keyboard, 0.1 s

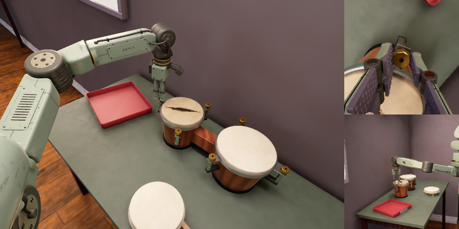R -14 516 684, 0 100 0, 28 0 96, 24. Base. Camera 697, 4 68 74, 100 -7 0

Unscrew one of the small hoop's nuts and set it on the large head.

> r1 e3 z15
